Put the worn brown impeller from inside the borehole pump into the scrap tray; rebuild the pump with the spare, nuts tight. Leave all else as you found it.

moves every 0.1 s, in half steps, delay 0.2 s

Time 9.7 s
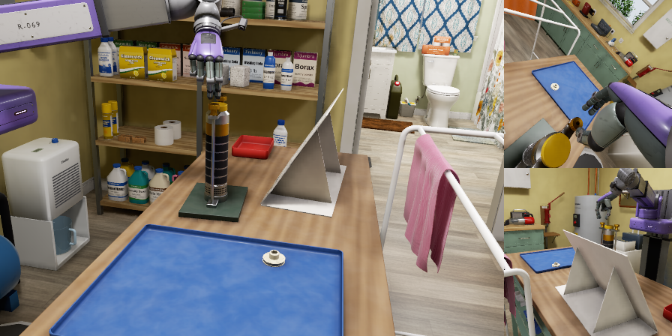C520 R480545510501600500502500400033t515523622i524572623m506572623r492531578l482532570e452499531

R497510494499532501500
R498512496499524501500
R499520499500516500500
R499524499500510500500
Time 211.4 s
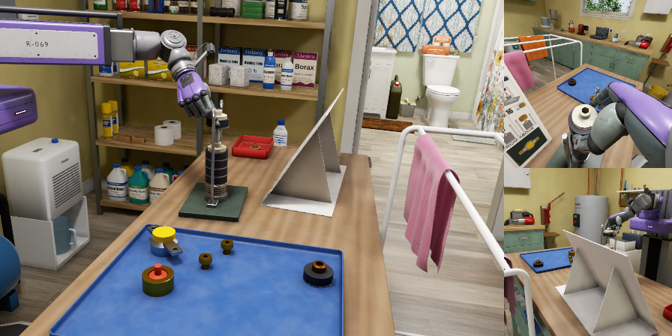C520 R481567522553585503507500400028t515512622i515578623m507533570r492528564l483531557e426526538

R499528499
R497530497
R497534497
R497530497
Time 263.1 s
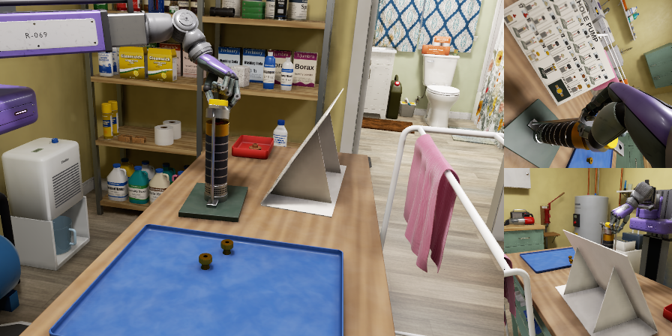C520 R483560536497594466600500491018t515531621i523564623m507564623r492529569l483530560e433513542

R499490499510502498500t502524489i498484495m499485493
R497486497510500498500t502523490i498486496m500487494r500500497
R497484497510500498500t502522491i498487496m499488495r500500497
R497482497510500498500t502521492
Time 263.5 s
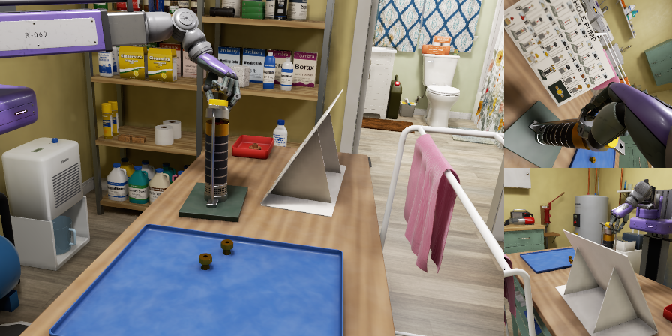C520 R483560536497595470599500489018t515530621i524563623m506564623r492528566l484531557e433512540

R497486497508500497500t502523490i498485496m499487495
R497488497507500498500t503528487i498483495m499485493r500501498
R497498497506500500500t504526487i498483495m499485493
R498500496506500500500t504527486i498486495m499486493l500500501
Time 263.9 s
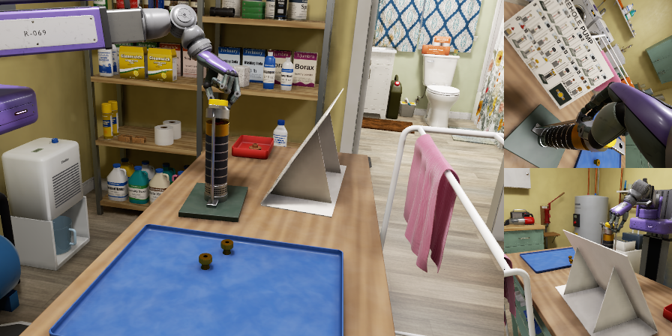C520 R483557536499597477599499489007t516536619i523557622m506560621r492528565l484531557e432510537

Rt504527485
Rt503522489i498494498m500489495
Rt502514494i499500500m500493497r499500498l501500500
Rt501506497i499503501m500496499
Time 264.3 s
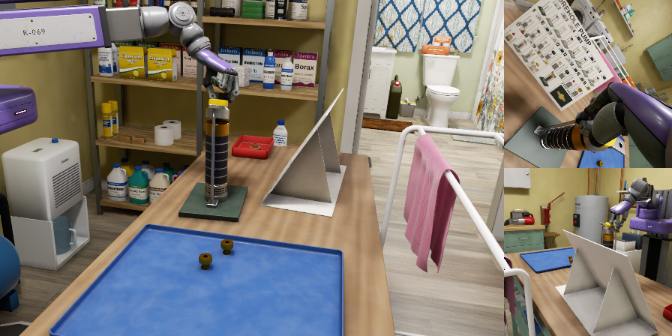C520 R483557536499598480599499489005t515536620i523554621m506560621r492529564l483531556e432510536

Rt501503498i500503501m500498499l500501500
Rt501501499i500505501m500501500r500500501l500500502
R500500497t500494501i501511502m500507501r500501507l500500509
Rt500488503i501517502m500512502r499502512l500501509
Rt499487503i501515501m500512502r499502510l499501511
Ri501510500r499502506
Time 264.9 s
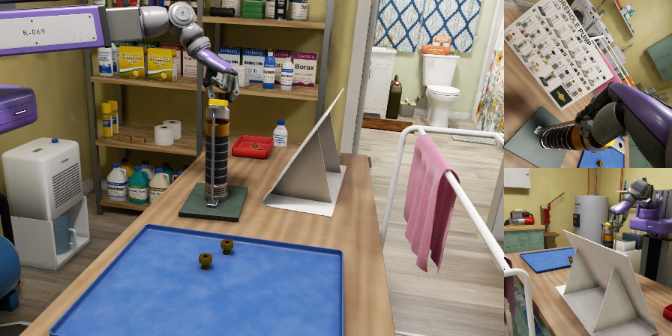C520 R483557536499598480599499489019t516531620i523564623m506566622r492529571l483531563e432510536

Ri500504499r500501503l500500504
Ri500501500l500501502
Rl500501502
R497498497
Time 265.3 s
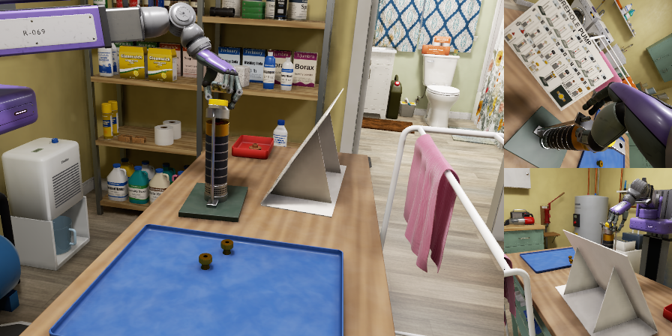C520 R483557536499598480599499489036t515522622i524574623m506573623r491531578l482532569e432510536

hold
R499496499
R499494499
R499484504496500502500
R497474511493498502500
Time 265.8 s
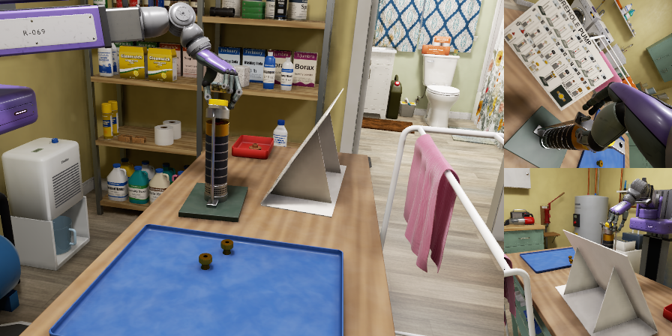C520 R483557536499598480599499489036t515522622i524573623m506573623r491531578l481532570e432510536

R499468516490498502500
R499468516492498503500
R500476511496498502500
hold
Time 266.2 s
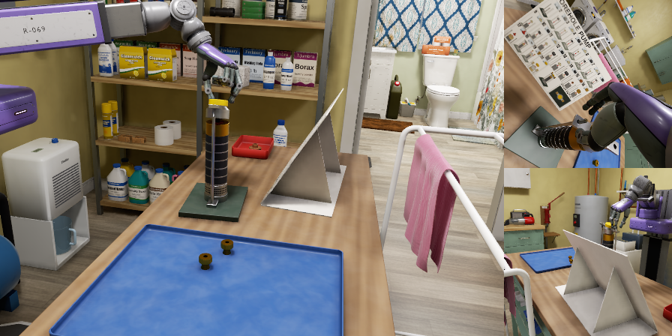C520 R483553538498597476599500490036t515522622i524573623m506573623r491531578l481532570e433506539

hold
hold
Rt500498500i497502500m498502500r500499504l502497501
Rr499504509l502499502
Rr498506511l498505510
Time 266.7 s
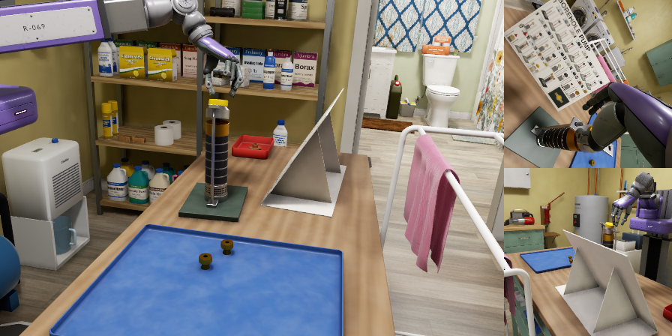C520 R483550539497596474600500490036t515522622i524573623m506573623r491531578l481532570e433504541

Rr498507511l497505510
Rr499508511l497505510
Rr500509510l498507509
Rr500510510l499508508
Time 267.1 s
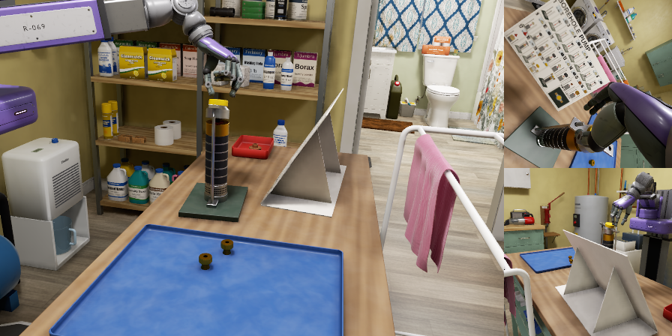C520 R483550539497596474600500491039t515520622i521575623m504575623r489537591l480535580e433504541

Rr500511509l499509508
Rr500512508l500510507
Rr499513507l500510506
Rr500513506l500511506
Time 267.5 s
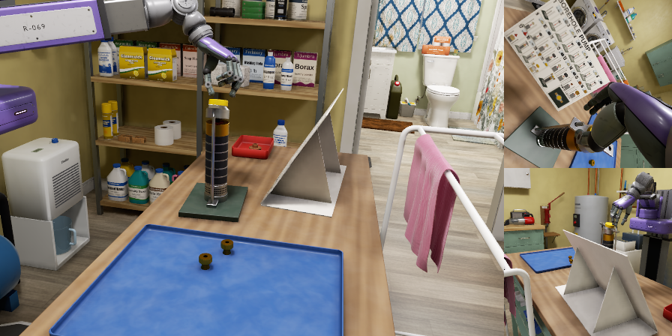C520 R483550539497596474600500491040t515520622i521575623m504575623r489550604l478544590e433504541

Rr500512505l499511505
Rr500509504l499512504
Rr499495502l499494501
Rr499507503l500494501
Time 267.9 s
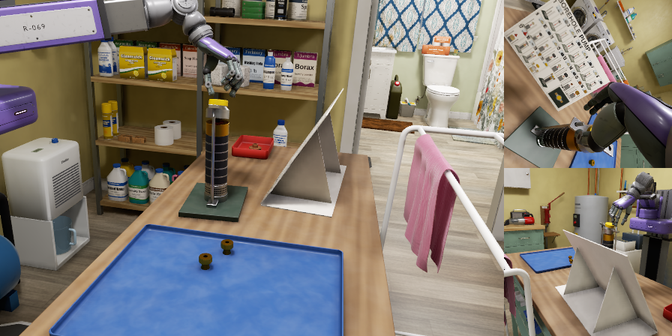C520 R483550539497596474600500491040t515520622i521575623m504575623r489565611l478558597e433504541

Rr500513503l500503502
Rr501510503l500513503
Rr501504502l500513503
Rr500501502l499513502
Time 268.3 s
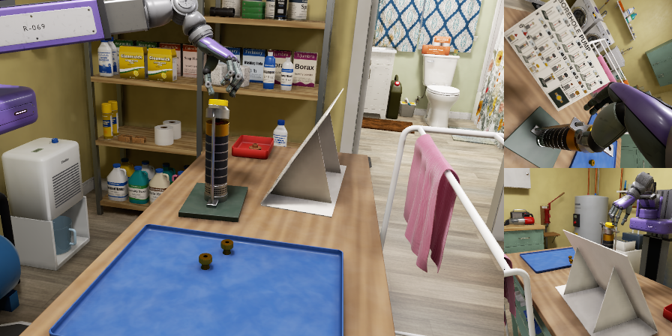C520 R483550539497596474600500491040t515520622i521575623m504575623r488575615l477558600e433504541

Rr500503502l499513501
Rr500504502l499512500
Rr500504502l499509500
Rr500504502l499506500
